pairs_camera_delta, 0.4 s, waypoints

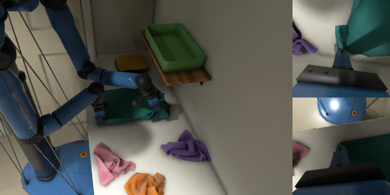R -247 124 1173, -7 71 70, -30 -68 67, 4. L 62 59 1192, 33 59 74, -29 -68 67, 4. Base. Camera 1759, 7 -71 -70

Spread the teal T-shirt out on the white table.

R: position x=-2 y=-9 z=+6 rotation rx=-0.1 ry=+0.1 rz=+0.0 grip=-3 | L: position x=-9 y=-36 z=+21 rotation rx=+0.1 ry=+0.1 rz=-0.2 grip=-3 | base forward=+0 left=+0 turn_left=+0.0
